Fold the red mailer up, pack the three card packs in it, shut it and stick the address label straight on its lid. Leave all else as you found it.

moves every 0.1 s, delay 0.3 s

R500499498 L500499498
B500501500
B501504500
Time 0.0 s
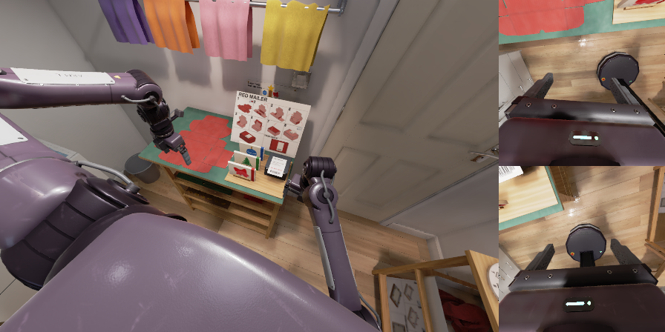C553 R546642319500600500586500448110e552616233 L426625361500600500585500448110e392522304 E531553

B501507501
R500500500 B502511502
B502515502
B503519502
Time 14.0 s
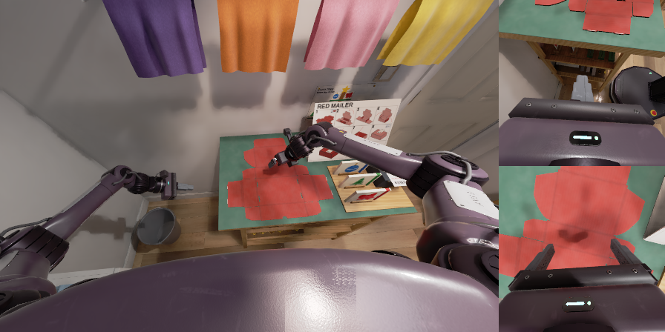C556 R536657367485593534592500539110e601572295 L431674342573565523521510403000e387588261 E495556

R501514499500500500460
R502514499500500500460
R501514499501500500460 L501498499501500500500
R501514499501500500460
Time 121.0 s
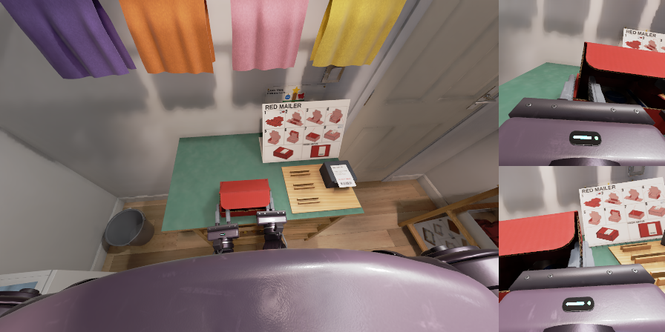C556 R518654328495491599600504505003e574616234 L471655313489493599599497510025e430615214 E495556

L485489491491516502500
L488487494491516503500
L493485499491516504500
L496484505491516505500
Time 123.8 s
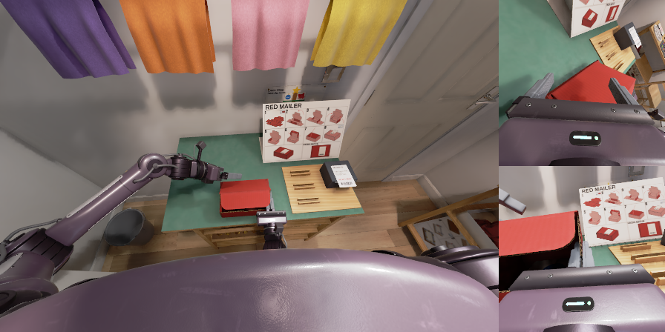C556 R518654328495491599600503505003e574616233 L481643345570565529568452445108e389591261 E495556

L507520484
L503512486
L500506492500500500500
hold
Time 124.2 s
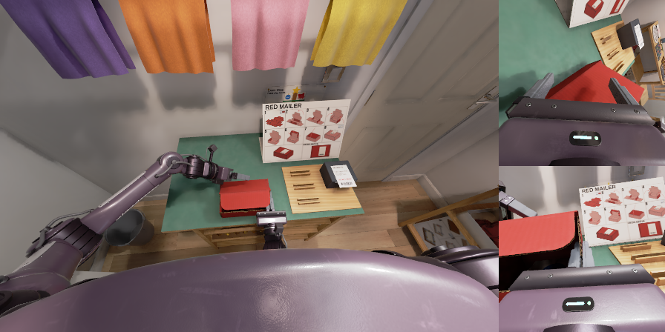C556 R518654328495491599600503505003e574616233 L489654345571567523568445451108e398596268 E495556

hold
hold
R499501499500499500523
hold
L501499499
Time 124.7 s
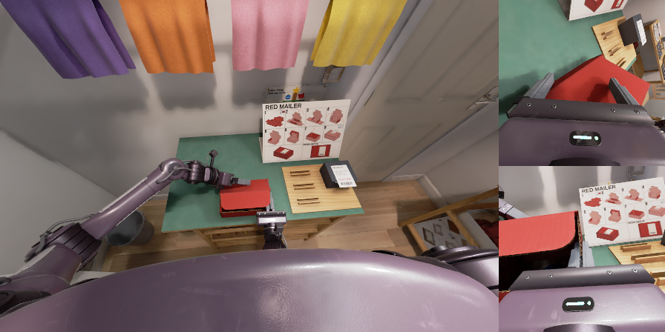C556 R518654328495491599600503505003e574616233 L489656342571566523568445451108e398597266 E495556

hold
hold
hold
R501499491
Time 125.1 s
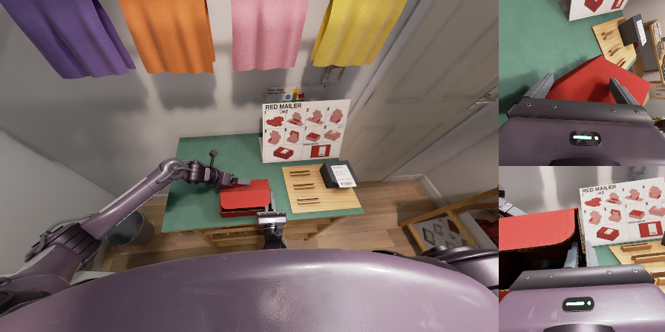C556 R518655328495491599600503506019e574616233 L489656342571566523568445451108e398597266 E495556

R501500476500501500500e495497477
R500501465499500500500e496493466
R497500463498497499500e506490472
R494498468496492498500
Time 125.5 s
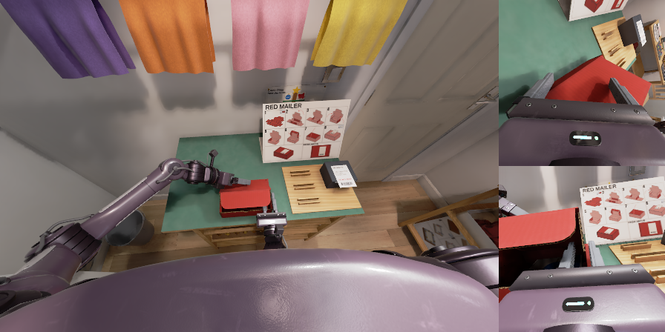C556 R518655325495491599600503506026e575616232 L489656342571566523568445451108e398597265 E495556

R490497476494487497500
R488496481493484497500
R487496481493484497500
R486495480493484497500
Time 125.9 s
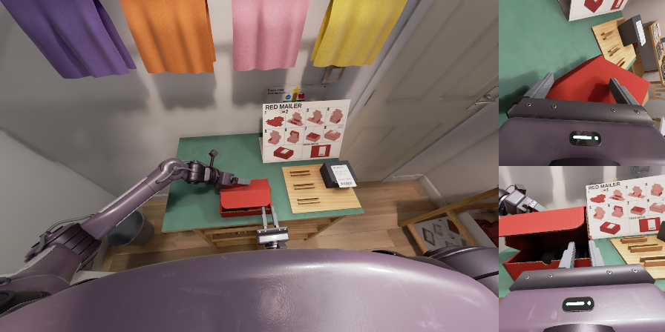C556 R516655311486497599599502514026e578612221 L489656343571566523567444451108e398597266 E495556

R484493481493483497500
R477489484494483497500
R467482490495484497500
R459476494496485497500
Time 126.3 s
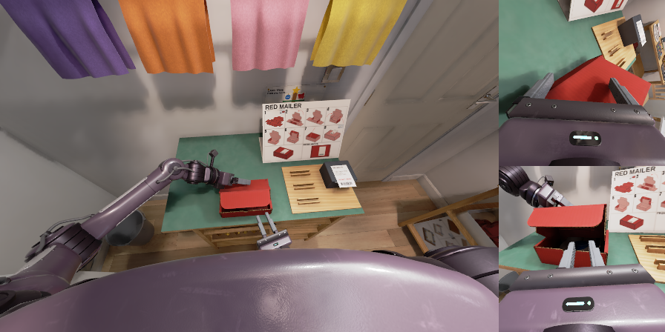C556 R509653302463509592593500537026e593605223 L489656342571566523568444451108e397597266 E495556

R456472497496485497500
R459477505497487498500e497507521
R468488516499492499500e490512522
R480501522499496500500
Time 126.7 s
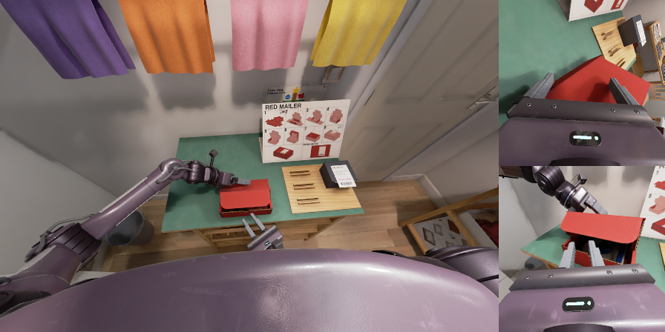C556 R494644299443518580581500558026e600601229 L489656342571566523568444452108e397597266 E495556

R491512521
R498516518
R500514516 L500499498501501501500
R500513512 L500500497502503501500
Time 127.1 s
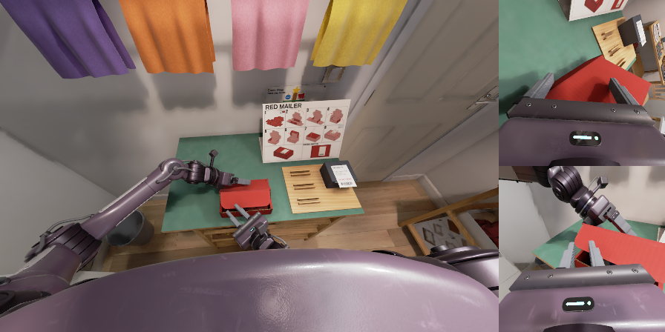C556 R482641306435521573575500567026e598605237 L489656342571566523568444452108e398597266 E495556

R501513504 L500502496505505502500
R502514498500500499500 L500503495507506503500
R503515495 L499503494507507503500
R503514494 L499503494507507503500
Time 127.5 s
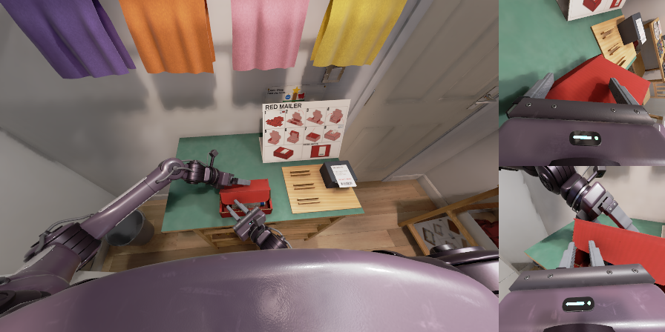C556 R481648312435521573574500567025e594607240 L489656342571566523567446448108e397597266 E495556

R503513495 L500503495507507503500
R502511496 L500504495507507503500
R502508496 L499504495507506502500
R502506496 L499504495507506503500
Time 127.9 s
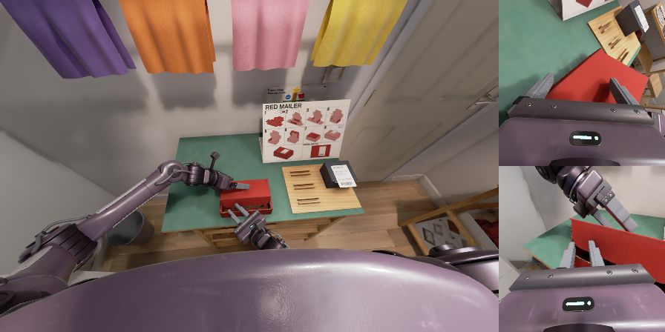C556 R482654310434521573574500567025e593608240 L488657340571567523563454437108e396596265 E495556

R502503495 L499505494507506503500
R501500495 L498506494507507503500
R500499496 L498507494507508504500
R500498491 L498506495507507504500
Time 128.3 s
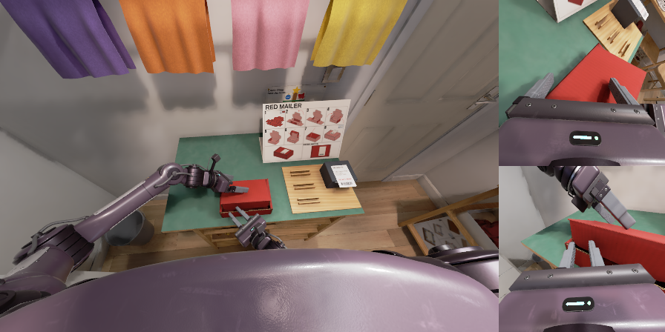C556 R482658308435521573574500567025e592609239 L488658339571566523558463427108e395595265 E495556

R501497482 L498506495506505503500
R512495476500500501500 L498504497507505503500
R529491479499501504500 L497504496508507504500
R541491488496502508500 L497506496508508503500
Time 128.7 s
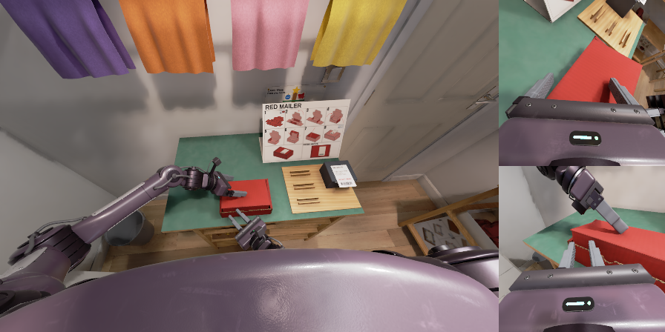C556 R482658305435521573575500567026e592609237 L487660337571566522551472419108e394594264 E495556

R545494499494503512500e528477501 L499508497507506502500
R546497505493504515500e524478503 L499508499504503502500
R545498507492505516500 L499507500
R545498506491505516500 L500504500
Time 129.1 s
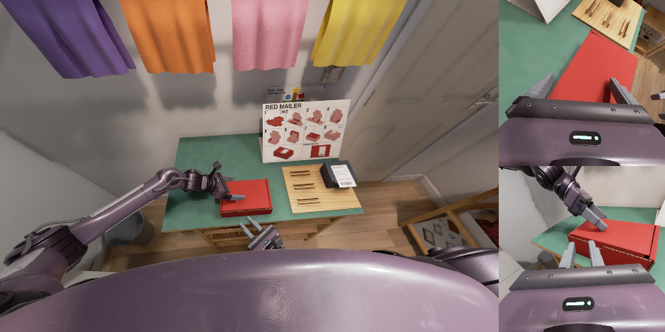C556 R496655299435519573576509565026e601602234 L486662336572566522543483412108e393594264 E495556

R545498505492505516500
R534498504494503513500
R516499502 L499504499
R503499500500501501500
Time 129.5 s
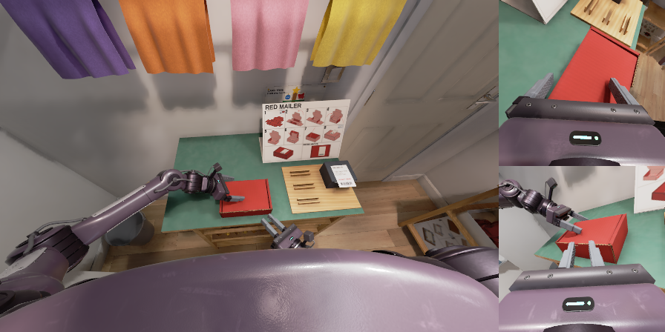C556 R516654301436513576574535557026e611592233 L486664336572566522542484411108e393594264 E495556

hold
hold
R500500499500500500500
R503500500499500501500 L498500500502500502460
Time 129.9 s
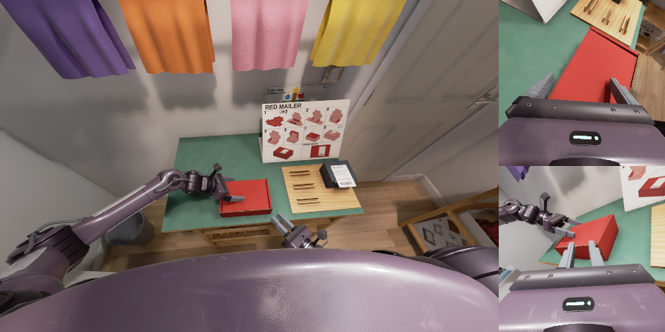C556 R522653302437510577572544554026e613588233 L486664336572566522542484411108e393594264 E495556

R520499501496502507500 L498483502502500502460
R539497502493504513500 L498465505502501502460
R548496502492504516500 L498461505504506505460
R549497503492505516500 L496468503505511509460
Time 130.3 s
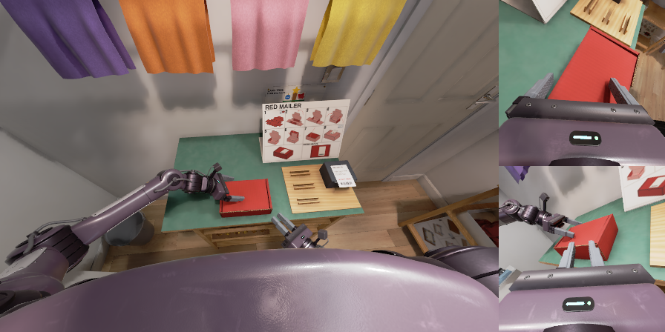C556 R524653302437510577572546553026e614588233 L485663336571567522542485411107e393594264 E495556

R548497504492505516500 L496475501506513511460
R547497504492505516500e505491498 L495482501505512511460
R547497504492505516500e503493498 L496490500503508506460e500489513
R547498505492505517500 L498496499501503502471
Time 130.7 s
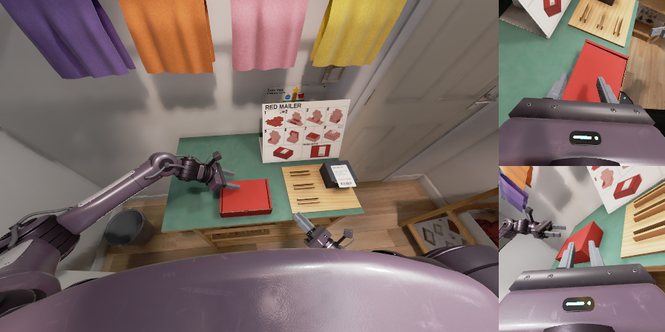C556 R545652304441506580561568541026e618581231 L484648338567572519533494406051e390588268 E495556

R547499508492505516500
R547501511492505516500
R547504516492505516500
R546506520492505516500
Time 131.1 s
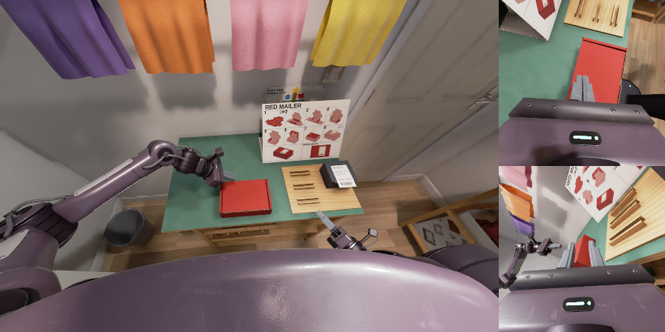C556 R566651306445502584544585527026e619577229 L483644338562577515524500403000e390584273 E495556

R546507524492505516500
R546508526491505516500
R546509526491505516500
R542509525492505515500
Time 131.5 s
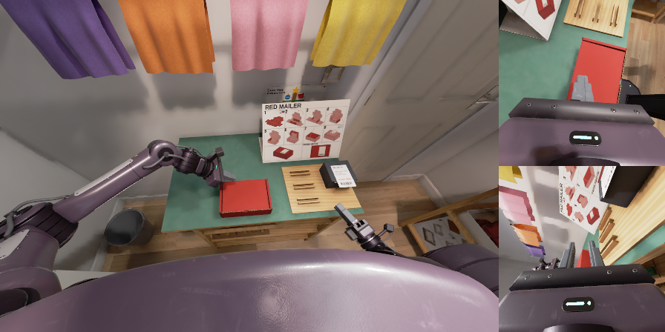C556 R587654314451500587523596514026e617580227 L483644338562577515524500403000e390584273 E495556

R526505515495503510500
Re497504499
hold
hold
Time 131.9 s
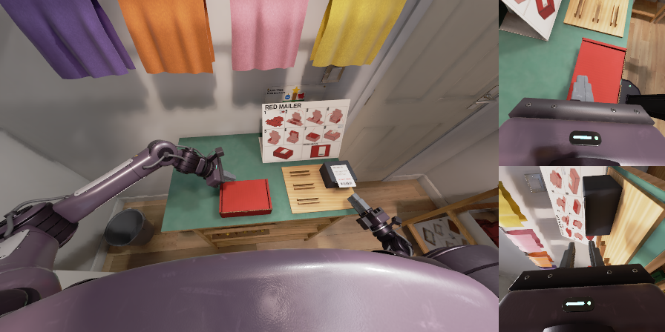C556 R606658325457500590501600501026e612588228 L483644338562577515524500403000e390584273 E495556

L499499499
R499500499
R499501506
R498502518500501500500e497506507
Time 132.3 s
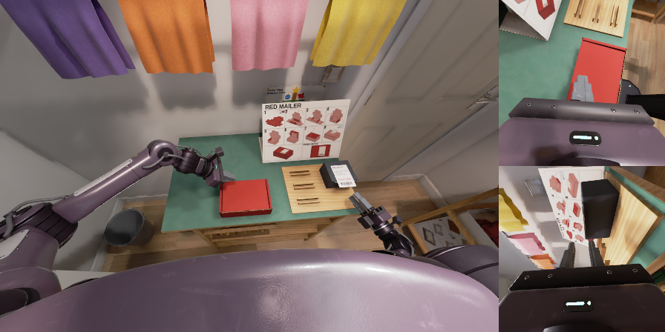C556 R607657325457500590500600500026e611589228 L483644338562577515524500403000e390584273 E495556

R497501523e497507510
R497500521
R498500517
R498499515
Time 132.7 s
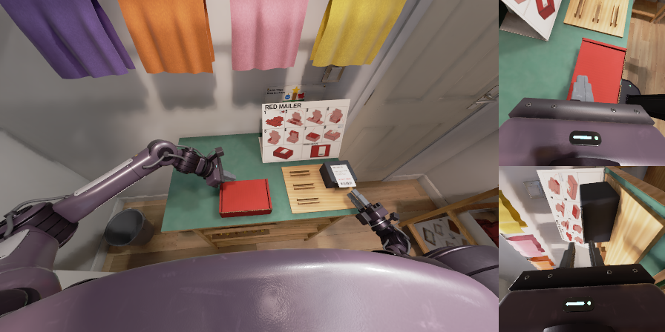C556 R606658331458499591499600500026e611591229 L483644338562577515524500403000e390584273 E495556

R498499511
R499499505
hold
hold
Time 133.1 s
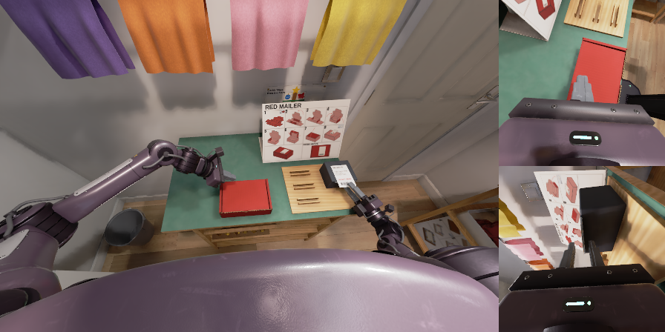C556 R606659339458500591500600500026e610593234 L483644338562577515524500403000e390584273 E495556

hold
hold
hold
R498498498
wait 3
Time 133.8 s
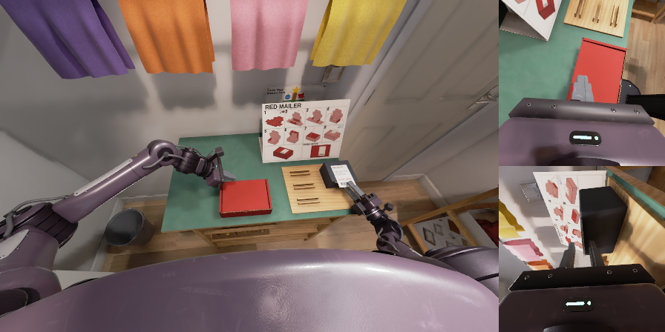C556 R606659339458500591500600500026e610593235 L483644338562577515524500403000e390584273 E495556

R499499500500500499474
hold
R499499499
hold
hold
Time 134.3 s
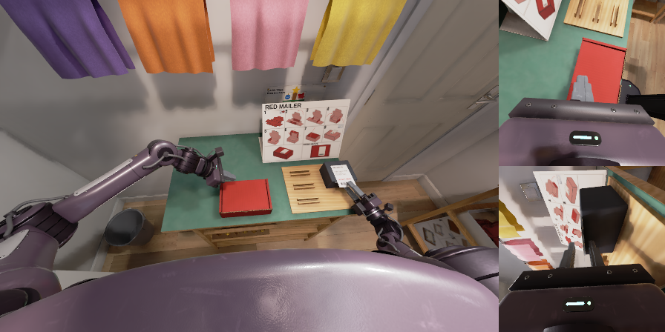C556 R606659339458500591500600500026e610593234 L483644338562577515524500403000e390584273 E495556

hold
hold
hold
R500498496
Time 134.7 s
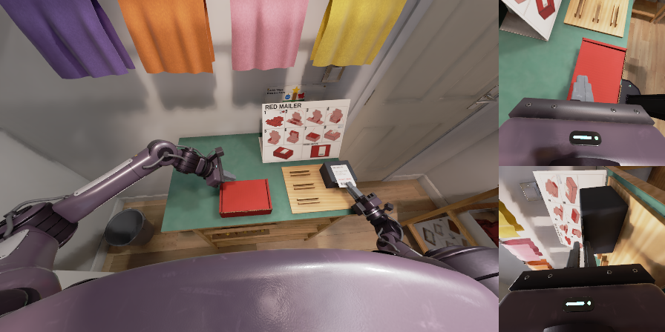C556 R606659339458500591500600500001e610592234 L483644338562577515524500403000e390584273 E495556

R500496490
R500495484
R500494483
R501488482e503491483
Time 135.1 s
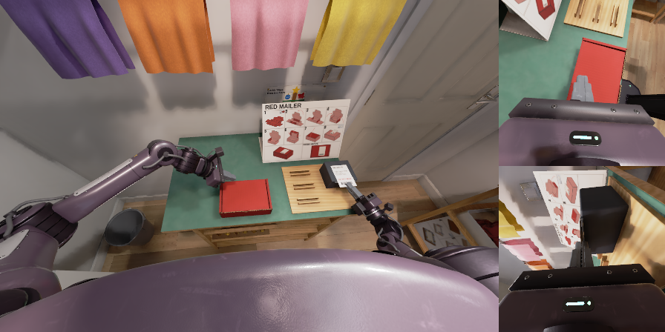C556 R606658339458500591500600500000e610592234 L483644338562577515524500403000e390584273 E495556

R501479481e508481480
R495473479e513473483
R485471480500500500500
R471478485
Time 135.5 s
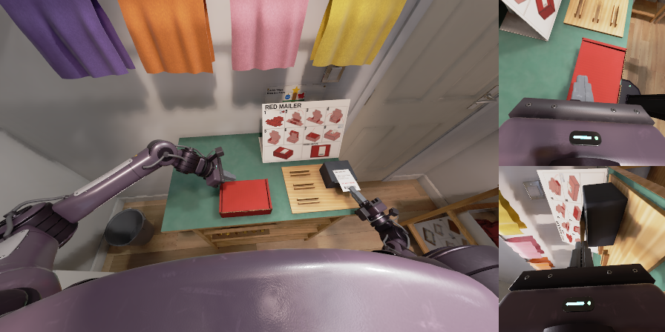C556 R606655332458500591500600500000e612588228 L483644338562577515524500403000e389584273 E495556

R457489491499500500500
R450498495
R448501496499500500500e500501502
R448501495498500500500
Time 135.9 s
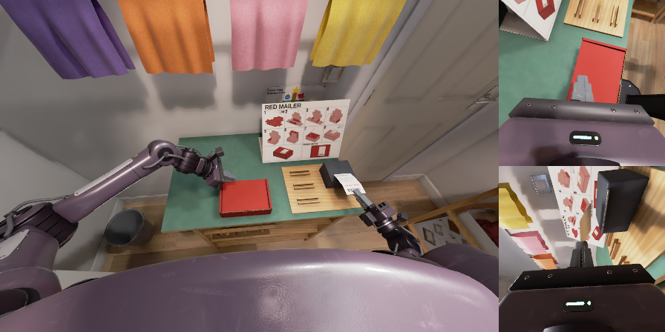C556 R600645325458501591501600499000e617576222 L483644338562577515524500403000e389584273 E495556

R449501495498500500500
R448502495498500500500
R448501496498499500500
R448501495498499500500
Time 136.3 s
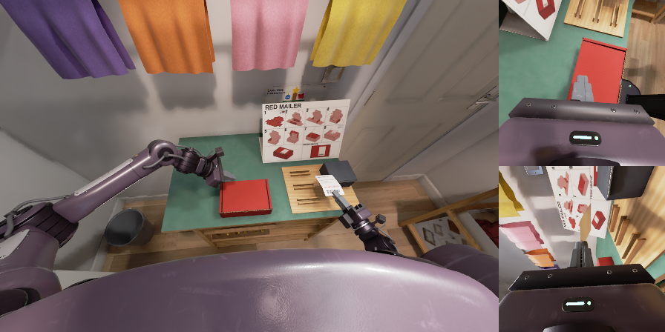C556 R578645323459503591501600496000e618576221 L483644338562577515524500403000e390584273 E495556

R449502495498500500500e488519499
R449502496498500500500
R449501496
R449501495498500499500
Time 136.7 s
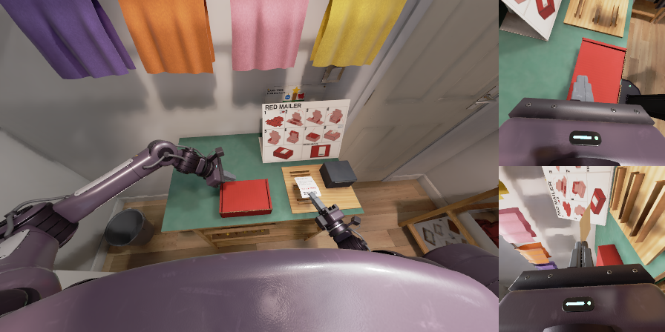C556 R555646322459506591500600493000e614582220 L483644338562577515524500403000e390584273 E495556

R449501496498500499500
R449502496498499500500
R449502495498499500500e472524501
R449502495498500500500e470523502
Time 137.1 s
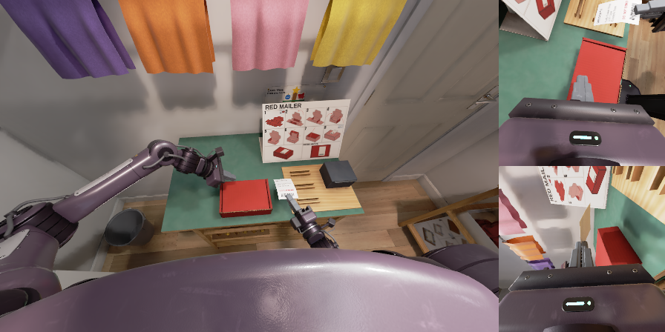C556 R533647320459509591501600491000e605592218 L483644338562577515524500403000e390584273 E495556

R449502496498500500500
R461501496498500500500
R482500497
hold
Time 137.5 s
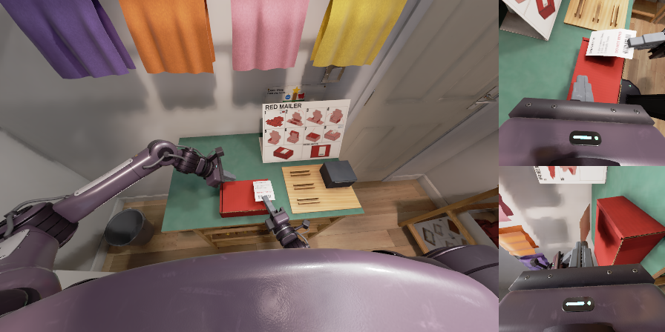C556 R510648319459511591501599488000e592603218 L483644339562577515524500403000e390584273 E495556

hold
hold
hold
R501500499
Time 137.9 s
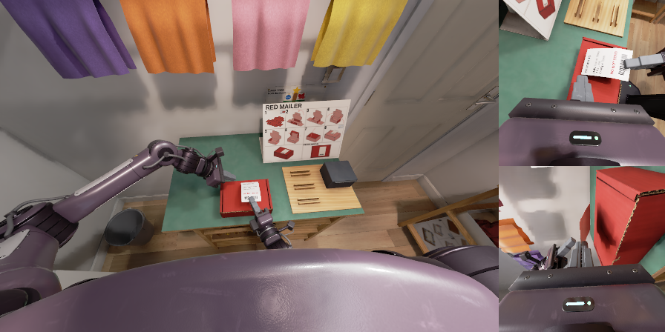C556 R500648318459513590501599486000e585607218 L483644338563577515524500403000e391584273 E495556

R502501500
hold
hold
R501509499 L511504500
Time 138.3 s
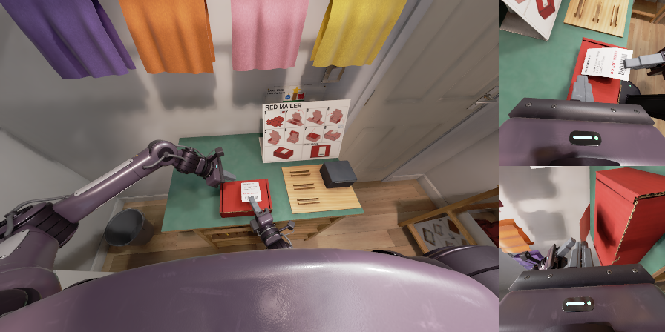C556 R500648318459513590501599486000e585607218 L483644338562577515524500403000e390584273 E495556

R501517499 L521509500
R501517499 L524512500
R501514499 L524511500
R501511499 L524511500
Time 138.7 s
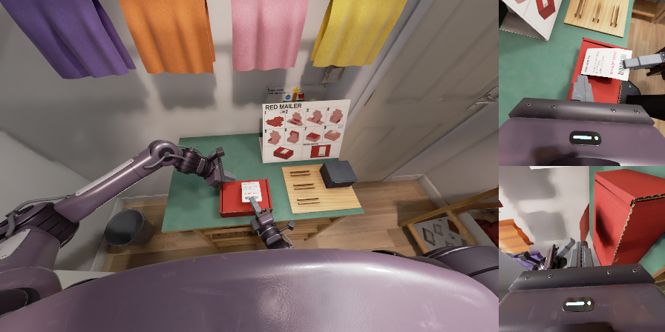C556 R500651319459513590501599486000e585608218 L485645339563577515524500403000e391585274 E495556

R500509499 L521512500
R500506499 L513515499
L504517499
L500517499500499500500
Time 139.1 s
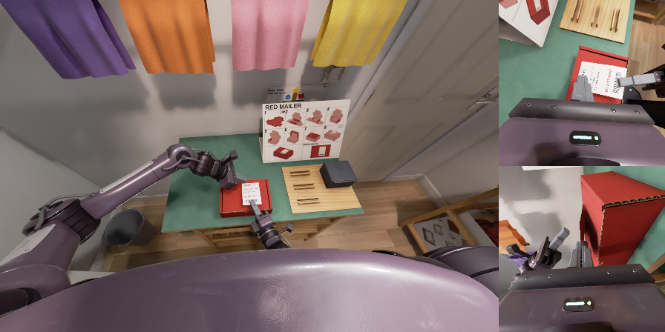C556 R500657318459513590501599486000e582609218 L495650339563577515524500403000e398589277 E495556

L500514499
L500512499
L500509499
L500505499
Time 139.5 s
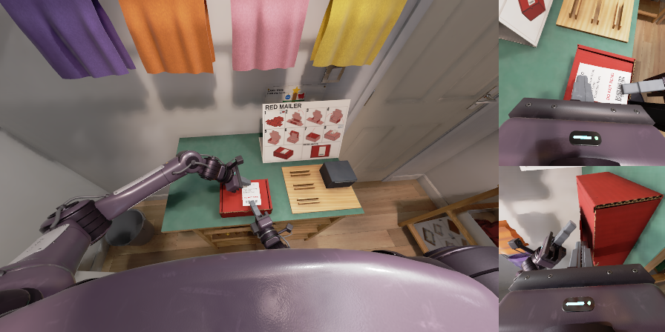C556 R500659318459513590501599486000e581609219 L499658339562577515524500403000e402592278 E495556

hold
hold
R500498498500500500513
hold
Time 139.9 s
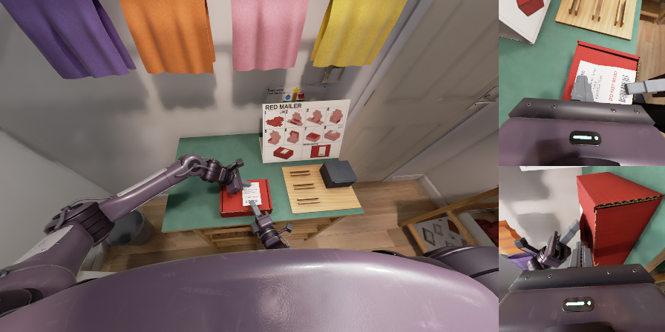C556 R500659319459513590501599486000e581610219 L499661340563576516524500403000e403593278 E495556

R500498498
R500497498
R500497497
R501497497
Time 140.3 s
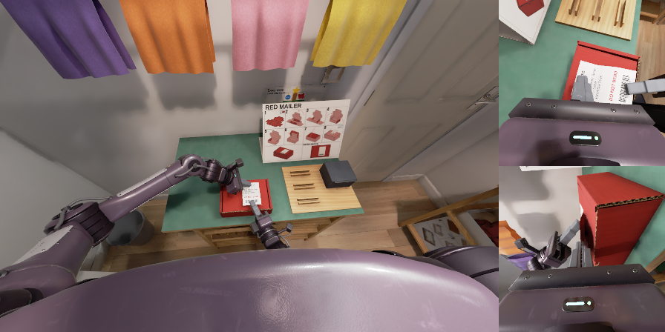C556 R500659319460513591501599486000e581610219 L499661340563576516524500403000e403593277 E495556

R501498493 L499504499500500501500
R502498486
R505497480
R509494477 L499503499
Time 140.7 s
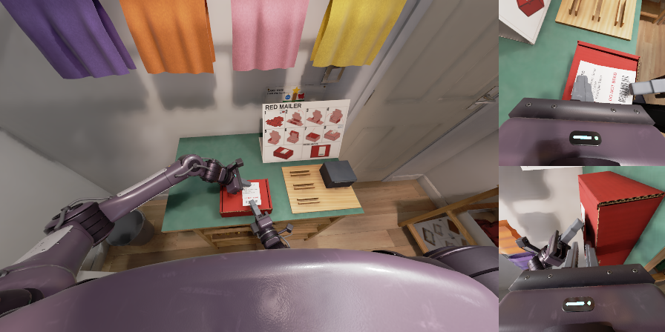C556 R500658318459513590501599486013e582609219 L499661340563576516524500403000e403593278 E495556

R520488476e523483490 L499495497
R530482476 L500487493
R536481479 L502486485
R540483484 L502494476
